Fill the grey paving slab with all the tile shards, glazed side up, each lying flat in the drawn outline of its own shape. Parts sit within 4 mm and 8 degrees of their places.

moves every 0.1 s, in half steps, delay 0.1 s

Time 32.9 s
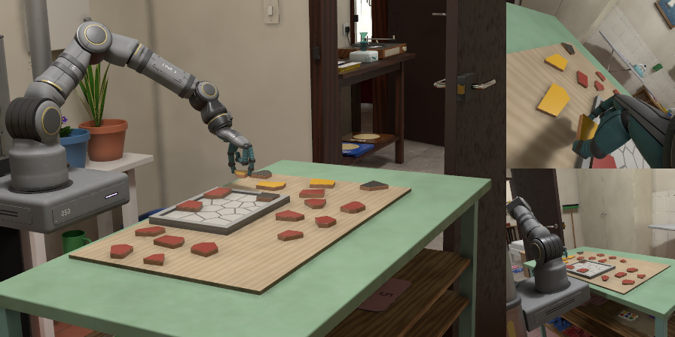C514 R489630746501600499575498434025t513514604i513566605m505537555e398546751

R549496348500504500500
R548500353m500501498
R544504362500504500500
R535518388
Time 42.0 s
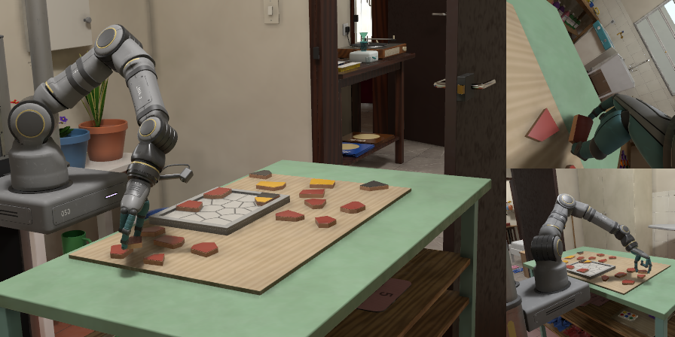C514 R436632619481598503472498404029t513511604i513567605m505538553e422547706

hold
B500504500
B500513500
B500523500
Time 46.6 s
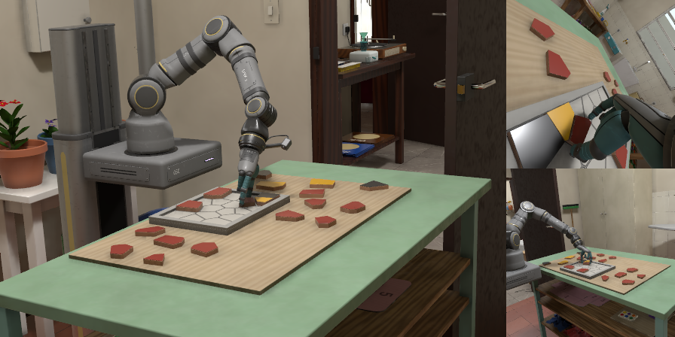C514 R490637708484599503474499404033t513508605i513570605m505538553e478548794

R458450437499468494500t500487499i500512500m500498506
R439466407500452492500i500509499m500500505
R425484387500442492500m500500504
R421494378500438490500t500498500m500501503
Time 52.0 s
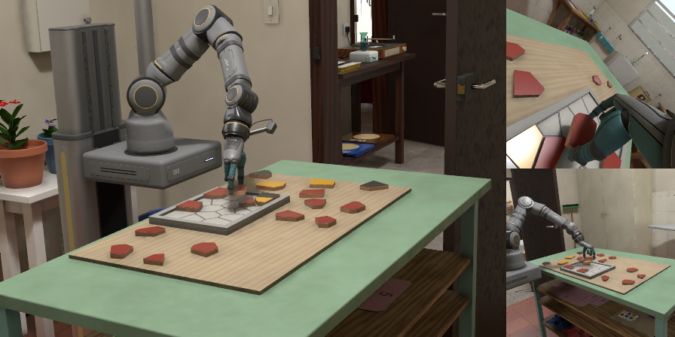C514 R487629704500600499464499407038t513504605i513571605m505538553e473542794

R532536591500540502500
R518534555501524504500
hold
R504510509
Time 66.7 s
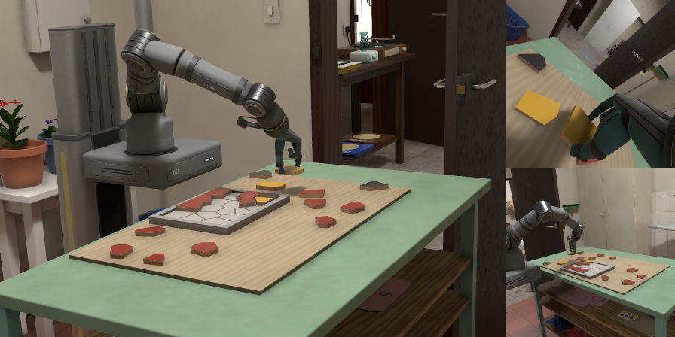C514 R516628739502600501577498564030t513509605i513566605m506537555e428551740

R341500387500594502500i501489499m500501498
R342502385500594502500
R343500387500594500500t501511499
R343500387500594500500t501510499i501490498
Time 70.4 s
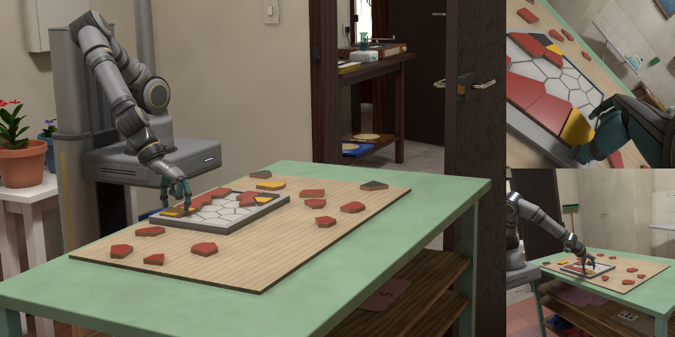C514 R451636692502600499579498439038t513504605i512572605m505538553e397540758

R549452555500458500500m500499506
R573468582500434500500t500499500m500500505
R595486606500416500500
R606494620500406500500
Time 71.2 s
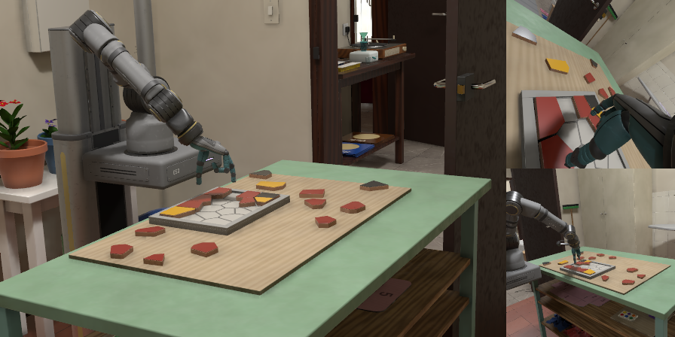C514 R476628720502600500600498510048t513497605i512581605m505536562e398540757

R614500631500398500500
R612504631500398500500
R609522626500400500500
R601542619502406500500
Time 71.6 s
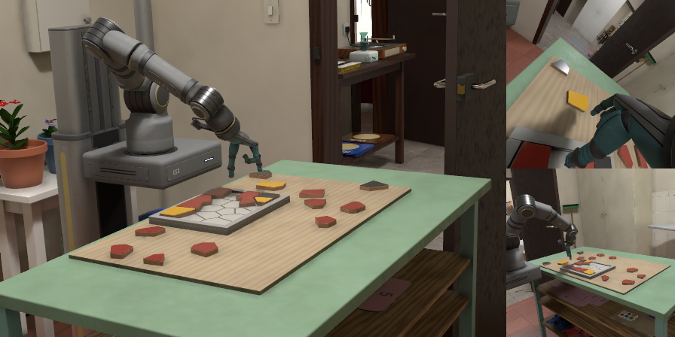C514 R493629740501600501580499560048t513497605i512581605m505536562e408544748

R582556597502426500500
R560556571502446500500
R534542542
R517524521500484500500
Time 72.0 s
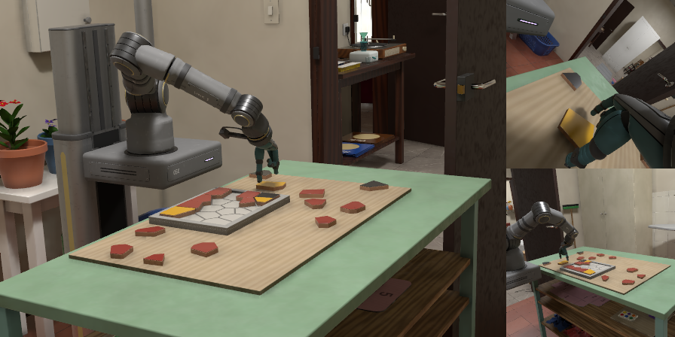C514 R506636754501600502551498586048t513497605i512581605m505536562e425553739

hold
R502502502
hold
hold
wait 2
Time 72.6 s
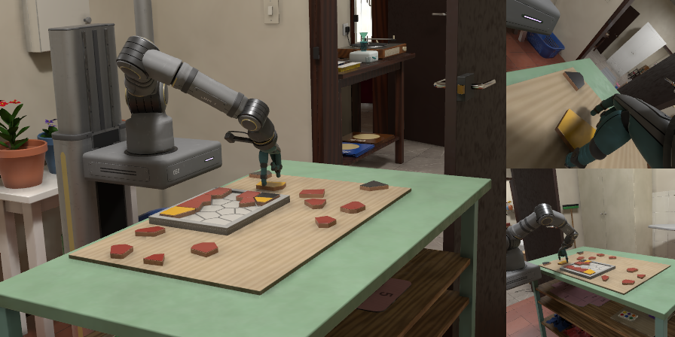C514 R507638756500600502547498588048t513497605i512581605m505536562e429555738

R498514500t500505500i501494500
R498528500500502498500t500511500i501488500
Rt500511500i500487500
Rt500510500i500494500
R498504500500500500500t500508500i500495500
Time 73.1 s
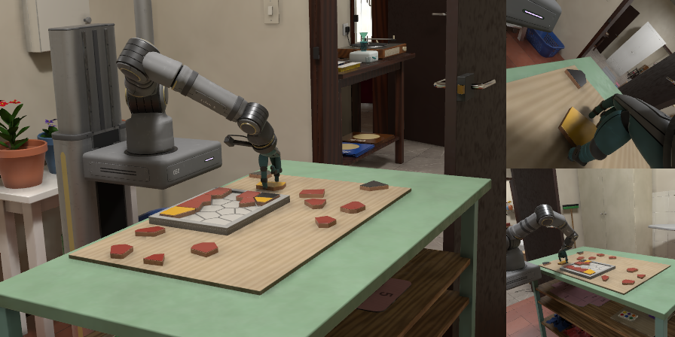C514 R507641756501600502547498588035t513506605i513570605m505536562e429557737

Rt500501500i500496500
R500498500t501504500i501491500m500500498
R500496500t501509499i501487498m500500497
R500486500i501489499
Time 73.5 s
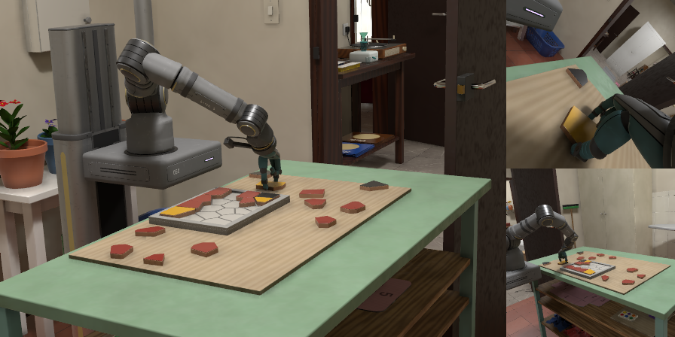C514 R507642756501600502547498588030t513509605i513567605m505536562e429557737

R500476498500502500500t500513498i501488498m500500497
R502456483500512500500t500514498m500500497
R506442462500526500500i501488498
R511434420500554500500m500500497
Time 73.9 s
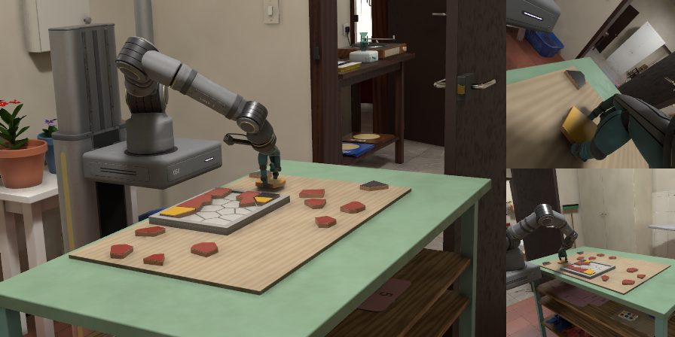C514 R507639756501600502548498588029t513509604i513565605m506537558e428555738

R514438383500580500500
R517454349500606500500
R514474329500622500500t501512499m500500498
R511488322500632500500
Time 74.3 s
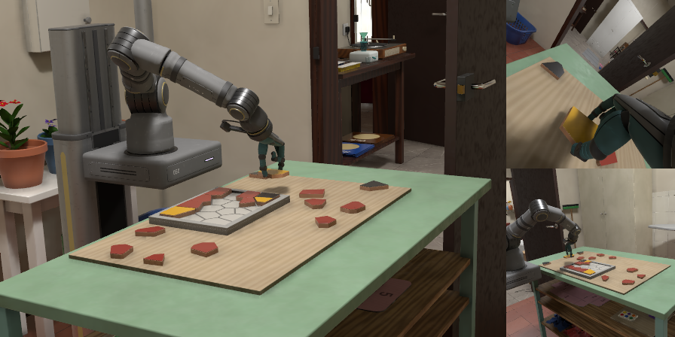C514 R509630741501600501576498565029t513510604i513565605m506537555e423549741

R504496321500638500500
R494498329500640500500
R484500342498642500500t501513499m500501499
R474500358498640500500
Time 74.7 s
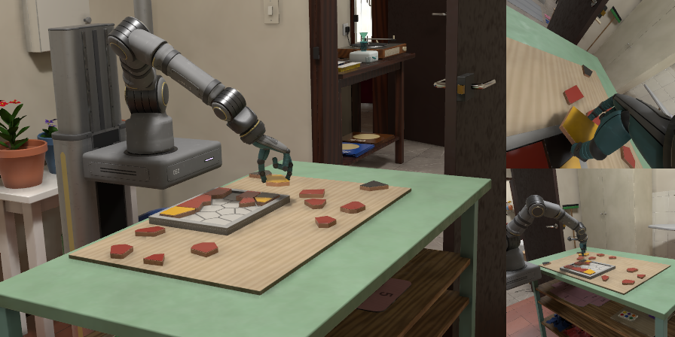C514 R510629714501600501600499500029t513509604i513565605m506537553e425544745

R465496375496636499500
R456494393496630499500
R449490407494624499500
R440488419494624499500
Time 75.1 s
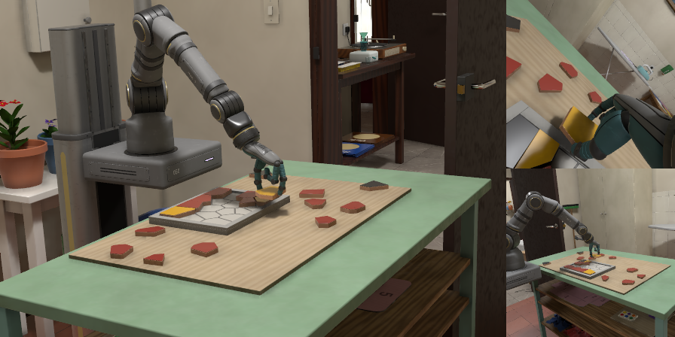C514 R505630694500600502575501434029t513509605i513565605m506538553e440537755

R431486427494626501500e640530589
R419484436494632501500e634552580
R408484442492636502500e620570562
R402492452493636504500
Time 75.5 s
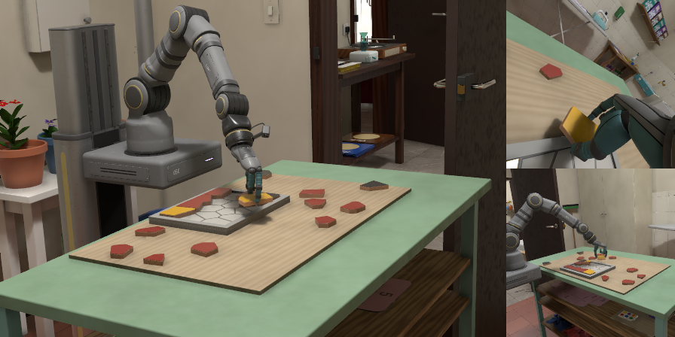C514 R494630683501600502518501402029t513510605i513565605m506538553e461539767

R401502460493630504500
R418520473495606503500
R439534482497578503500
R463532492498546502500
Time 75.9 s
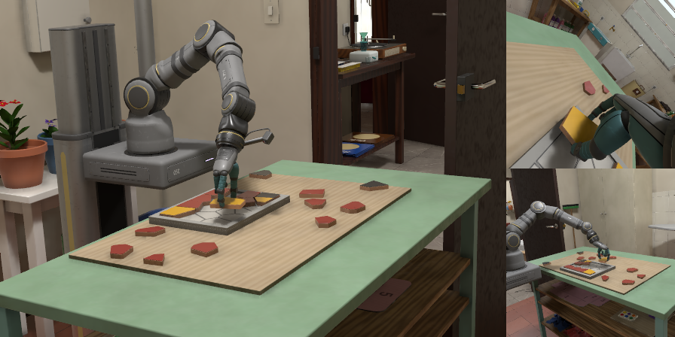C514 R479630676500600499452499413029t513510605i513565605m506538553e474551771

hold
R491508498500508502500
hold
hold
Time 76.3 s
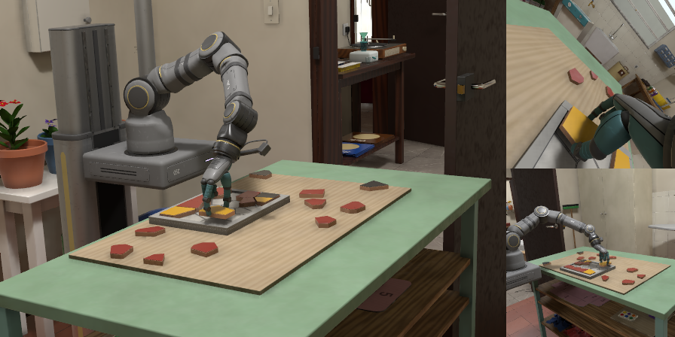C514 R475634675499600498435498424029t513510605i513565605m506538553e477557769

hold
R498502502
R497506503
R497512503
R497516503
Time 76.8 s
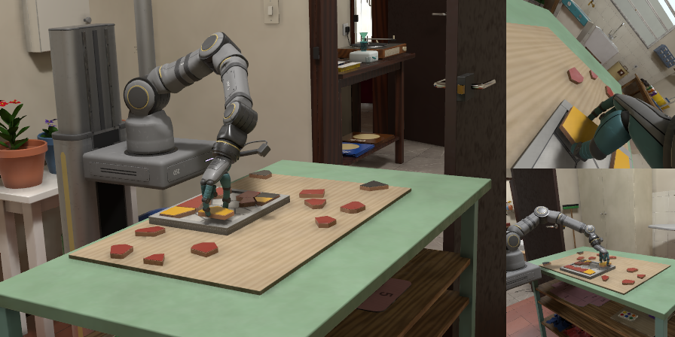C514 R475635675499600498435498424029t513510605i513565605m506538553e477558769

R498516500
R500512498
hold
R502504498
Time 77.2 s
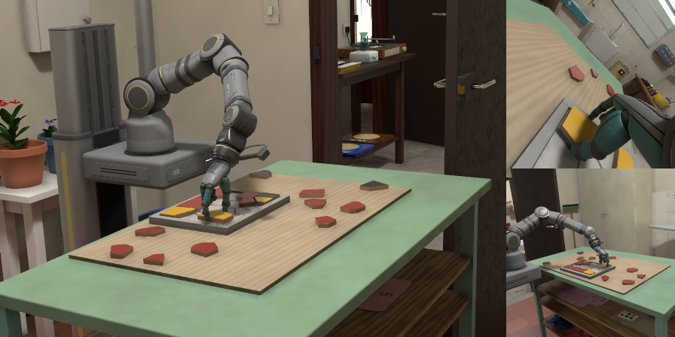C514 R474637675499600498435498424029t513510605i513565605m506538553e478559768

hold
hold
hold
Rt500510499i500490499
R500500500t500503500i500497500
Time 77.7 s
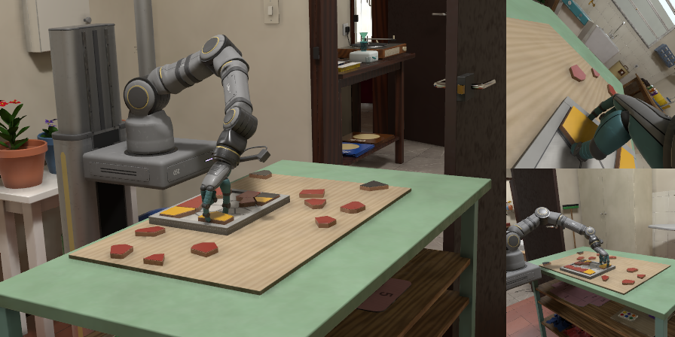C514 R474638675499600499435498424029t513510605i513565605m506538553e478559768

Rt500499500i500501500
R500496500t500498500i501501500
R500486500t500498500i500502500
R500472498500498500500t500498500i500502500
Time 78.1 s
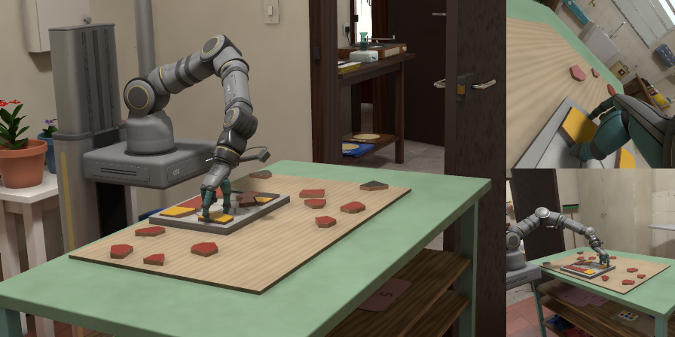C514 R474638675499600499435498424032t513508605i513567605m506538553e478559768

R497460488503488503500t500495500i500506500m500500502
R498452474506474507500t500490500i500511500m500500505
R497462447510446516500t500489500i500513500m500499507
R497476421511418524500t500492500i500510500m500499506
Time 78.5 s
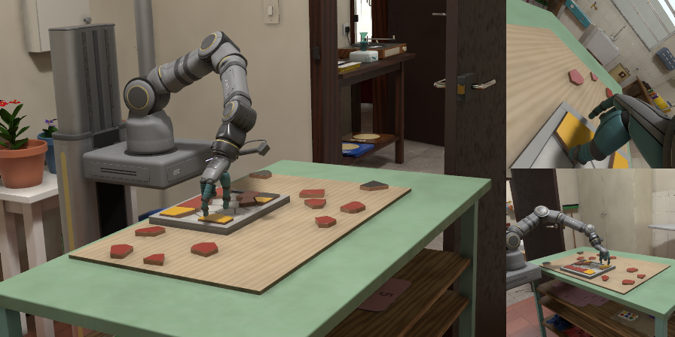C514 R474633674498600499439498421039t513503605i513573606m506537554e476556768

R495490399511396534500m500500505
R494496387508382539500m500500503
R493500383501376543500
R494502385495374542500
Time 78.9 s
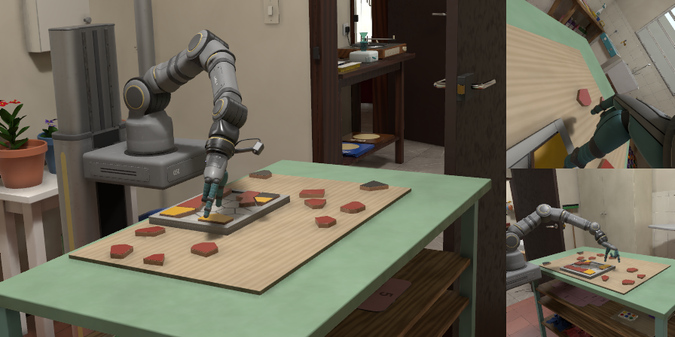C514 R473630661482598501483498402052t513495605i513583605m506537561e469555758

R492516389488378539500
R493530399485386534500
R493542418483410524500
R493544440485436516500
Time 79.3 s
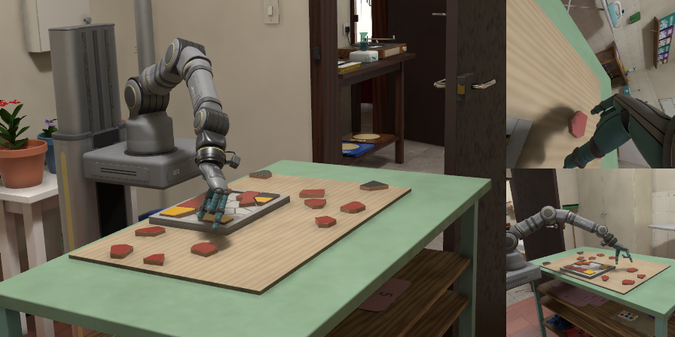C514 R472632643466592481546499411052t513495605i513583606m506537562e455559744

R494534464490462508500
hold
hold
hold
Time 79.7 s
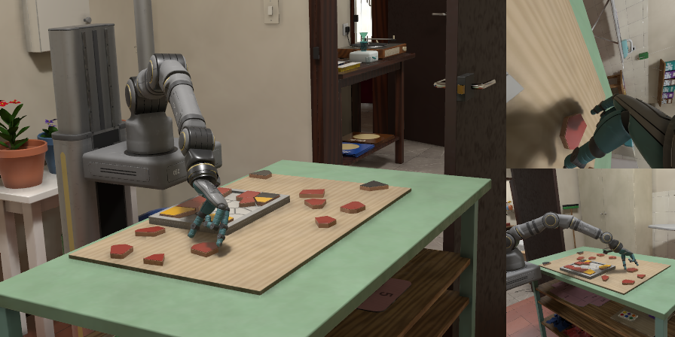C514 R471638635466588466569499428052t513495605i513583606m506537562e446565737

hold
hold
R500518500t500505500i500495500
R500532500t500511500i500490500
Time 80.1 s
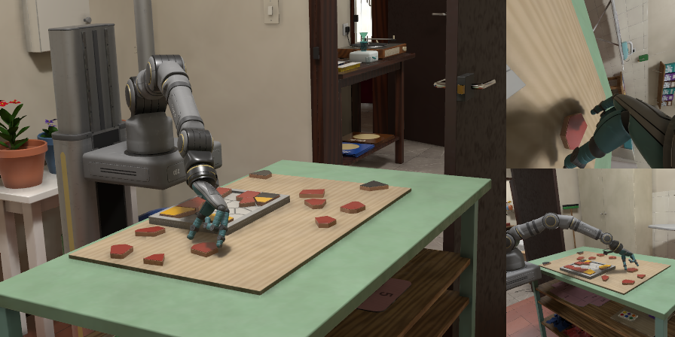C514 R471638635467588465570498429052t513495605i513583606m506537562e445565737

Rt500511500i500489500
Rt500510500i500490500
R500504502t500499500i500500499
Rt500504500i500496500m500500499
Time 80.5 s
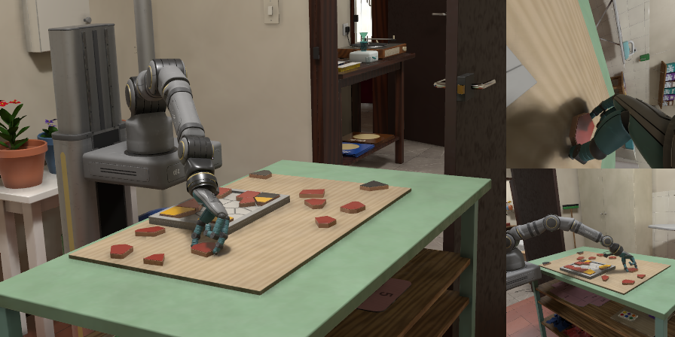C514 R471642635467588465570498429034t513506605i513571606m506537562e446568736

R500498500t501509499i501492499m500500497
R500494500t501513499i501488499
R500486500m500500497
R500474502t500513499i500487499m500500497
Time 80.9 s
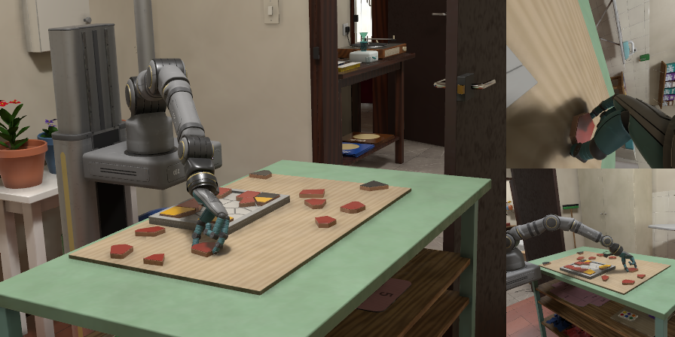C514 R471642635467588465570498429031t513508605i513569605m506537559e446567736

R501456514500506498500
R501442533500514500500i501487499m500500497
R503438571500528500500
R502444604500542500500
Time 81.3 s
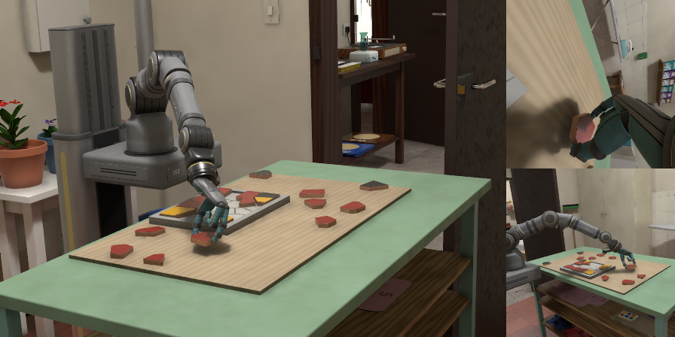C514 R471636638466588467568498426031t513508605i513569605m506537556e446563738

R500460633500554500500m500500498
R497474648500564500500
R497484656498568500500
R497488658498570500500m500501499
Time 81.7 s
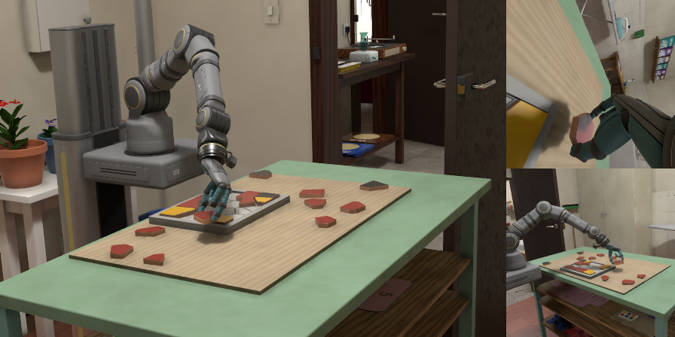C514 R471631658458588477546499411031t513508605i513569605m506537554e462551755

R500490660498570500500
R500492660498570500500
R499498656498568502500
R499506646498562502500
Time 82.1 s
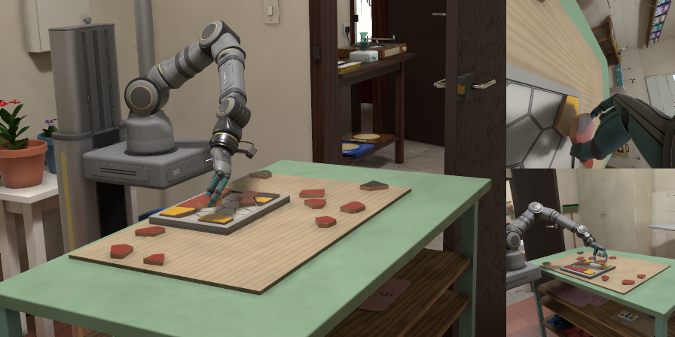C514 R471630683454588493511498401032t513508605i513569605m506538553e477551778

R499520619500550502500
R498532586500536502500
R498530549500522502500
R499520525500512502500
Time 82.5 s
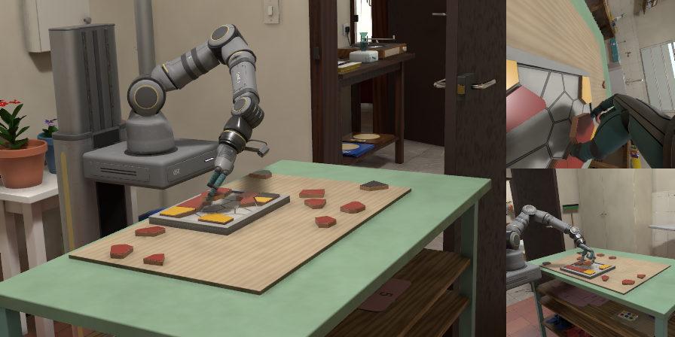C514 R471633701453588505486498401032t513508605i513569605m506538553e482554793

hold
hold
hold
hold
R500504498
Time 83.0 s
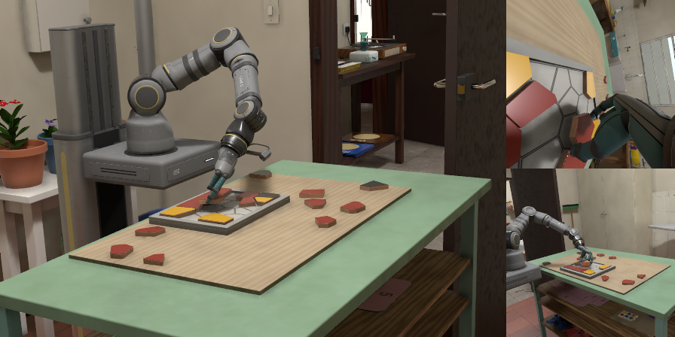C514 R471635703453588506482498402032t513508605i513569605m506538553e483556794

R501508496
R501516496
R500522498
R498522500
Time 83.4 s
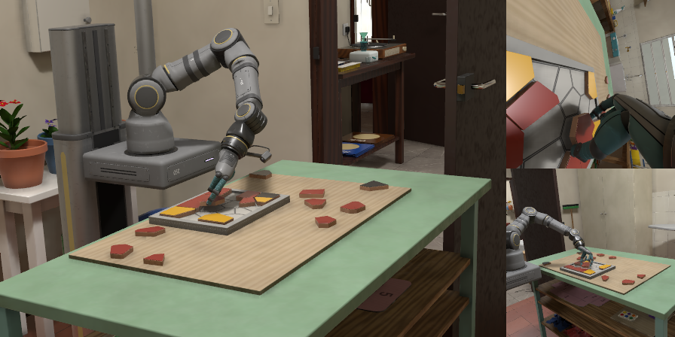C514 R471636703453588506482498402032t513508605i513569605m506538553e483557794

R498518502
hold
hold
hold
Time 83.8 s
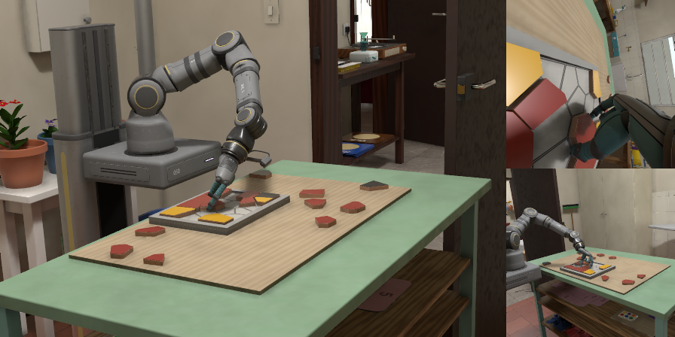C514 R471639703452588507482498402032t513508605i513569605m506538553e484558793

hold
Rt501510499i500491499
R500502498t500503500i500497500
Rt500499500i500501500
R500498500t500499500i500501500
R498486500t500498500i500502500
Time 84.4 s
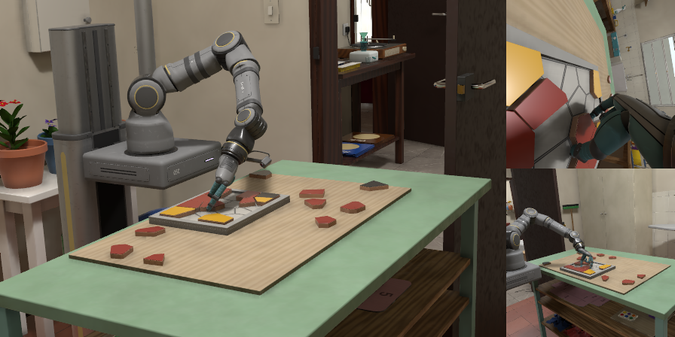C514 R471639703453588507482498402033t513508605i513570605m506538553e484559793

R500472502t500497500i500502500
R513454505500498498500t500494500i500507500m500500501
R536442515501492494500t500492500i500509500m500499505
R574444531500484490500t500494500m500498506
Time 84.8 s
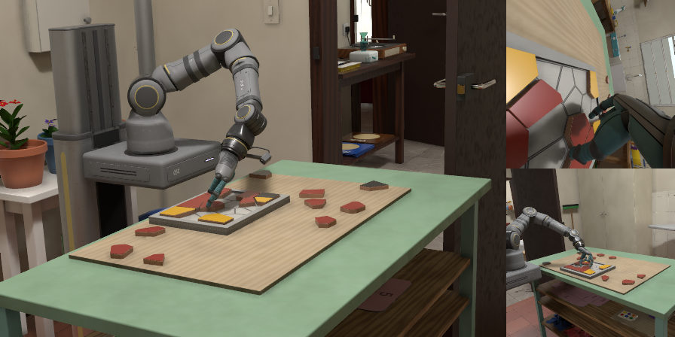C514 R472636703453588506482498402038t513504605i513573605m506538553e483557794

R612454547499476484500m500499506
R644472561500470480500m500500505
R662484569499466476500
R671494574501464475500
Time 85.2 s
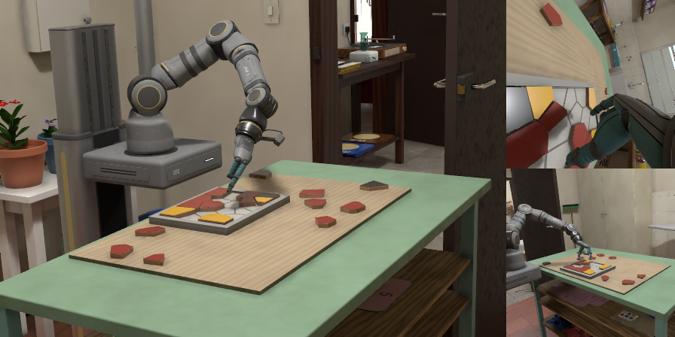C514 R486629709459591501493498400047t513498605i513580605m506536560e480551801

R674496575503462475500
R676498575503462475500e502510526
R674498575505462474500
R676498575507462474500
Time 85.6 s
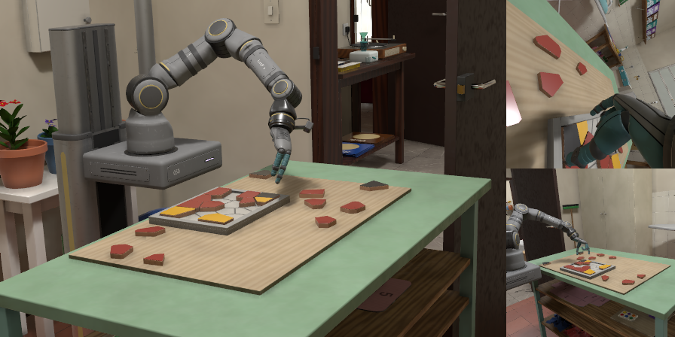C514 R513628720471596495512498401047t513498605i513580605m506536562e479551806

R674500575507462474500
R675500573509462474500
R673504573509462476500
R669522570511462475500
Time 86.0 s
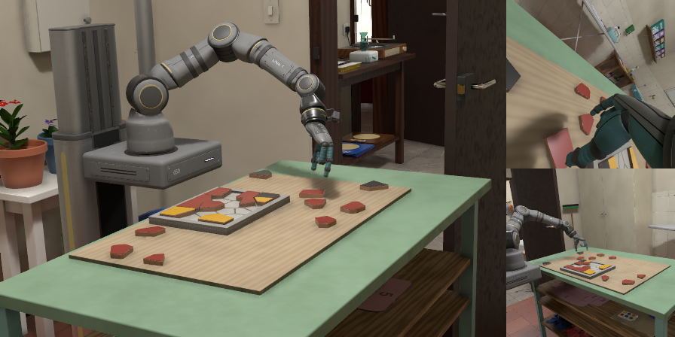C514 R541628731485599493531498405047t513498605i513580605m506536562e481554806

R657544564509464478500
R627558550510472481500
R592558536507480486500
R553542519
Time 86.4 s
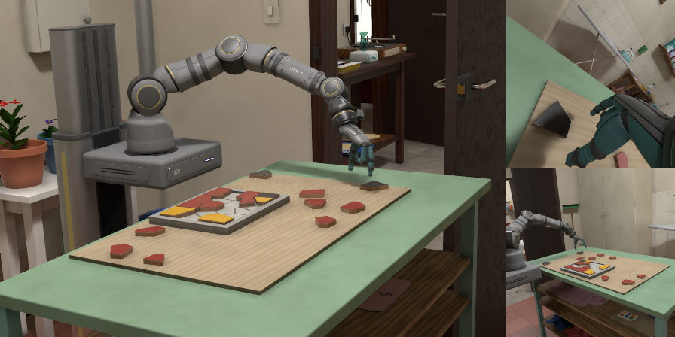C514 R566633742497600496548498413047t513498605i513580605m506536562e486563801

R524524509503494495500
hold
hold
hold
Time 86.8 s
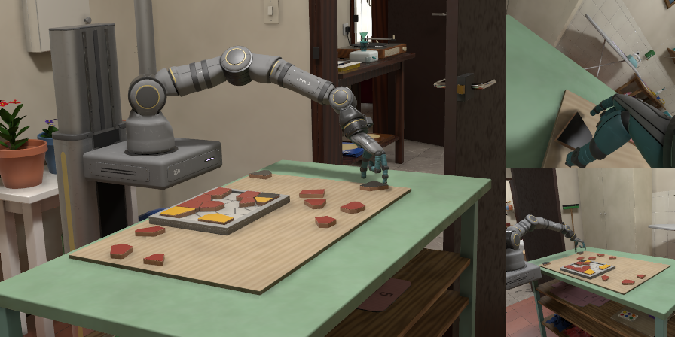C514 R573638745501600498553498415047t513498605i513580605m506536562e488569798

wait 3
R497498497
hold
hold
R499498496
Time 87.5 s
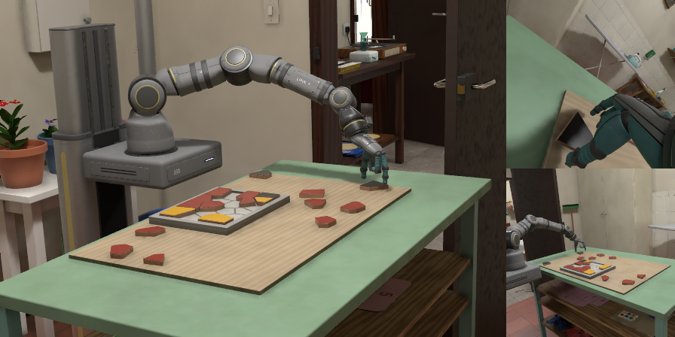C514 R573638744501600499553498415047t513498605i513580605m506536562e488569798

hold
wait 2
R498516500t500502500i500498500
R496532501t500507500i500492500
Rt500511500i500489500
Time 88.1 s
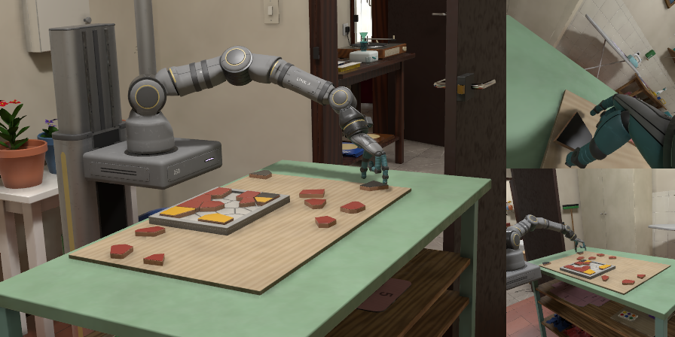C514 R573638744501600499553498415047t513499605i513580605m506536562e488569798

R496516501t500510500i500489500
R498504500t500510500i500494500
Ri500495500
Rt500501500
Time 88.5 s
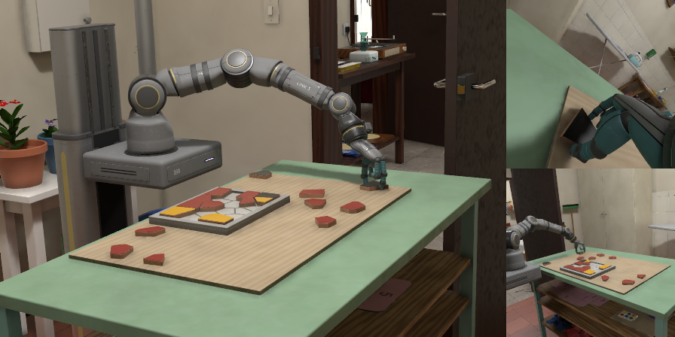C514 R572642745501600499553498415030t513510605i513568606m506536562e488571798

R500494498t500498500
R500486498t501503499i501493499m500500499
R498474498t501510499i501489499m500500497
R485456495500492500500t501511499
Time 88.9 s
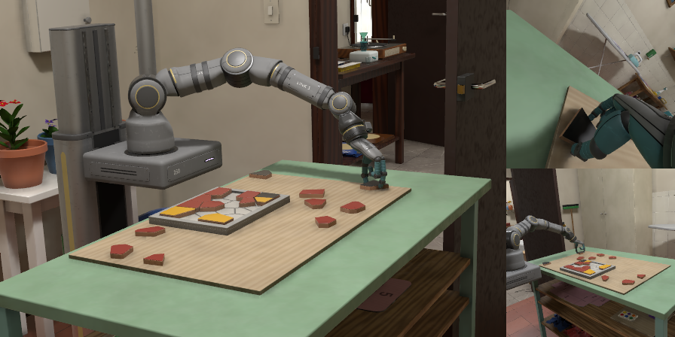C514 R572641745501600499553498415028t513510605i513565605m506536562e488571798

R467440491500480500500t501514498i501487498m500500497
R431432482500460500500m500500497
R397438477500440500500
R372458474500426500500t500511499m500500497
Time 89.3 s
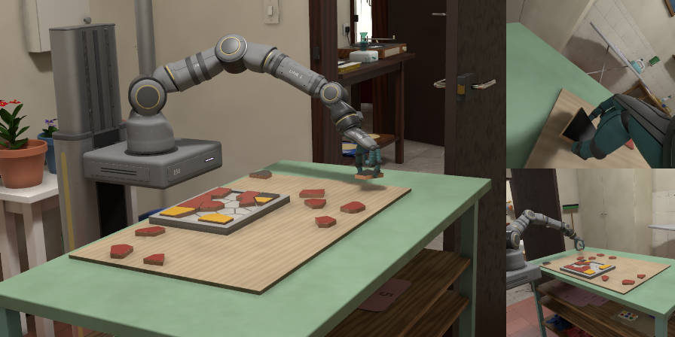C514 R567633743501600499562498422026t513512604i513564606m506537558e485561799

R362478477500418500500t500510499i501489498
R367488480500420500500t500509499m500500497e368398354
R377490479500422498500t500509499i500491499e365432355
R383488480500426498500t500508499m500501498e365460367
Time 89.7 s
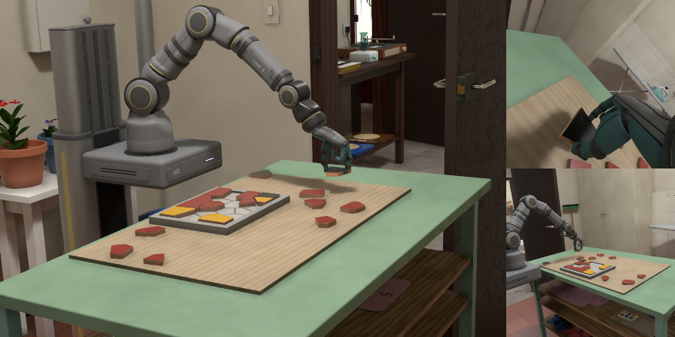C514 R546630739501600500588499453026t513511605i513564605m506537555e468539783

R384490476500426498500i500492499e366482380
R376492474500422498500
R365492470500416498500t500507499i501493499
R350492467502408498500
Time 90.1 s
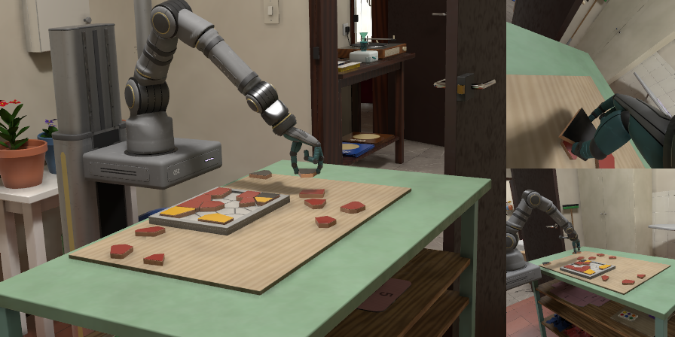C514 R528629736501600499600499491027t512511604i512564605m506538553e448534764

R339494463502400498500m500500501
R335496464503398497500t501508500
R337498466504402499500t501510499i501492499
R365510470504418499500t501511499i501491499
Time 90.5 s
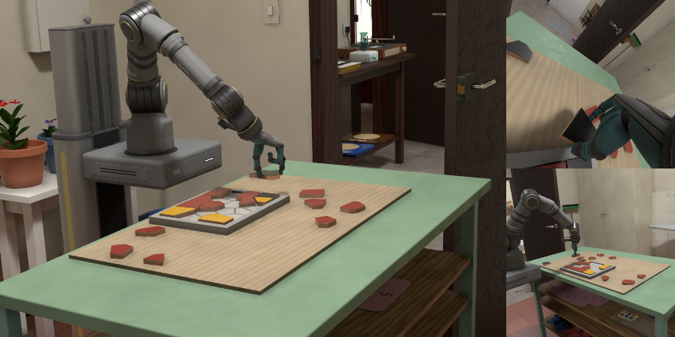C514 R504629731502600499591499541027t512511604i513564605m506538554e430535754

R397522477504440501500m500500499
R437524485504464501500t500509499
R468518493502482502500
hold
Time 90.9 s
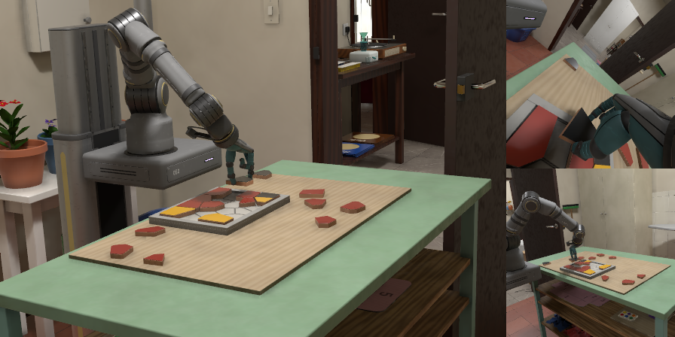C514 R488631728502600501573498568027t512511604i513564606m506538553e423539750

Rt500507500i501492499
Ri500493499m500500501
Rt500506500
Rt501507499i501493499
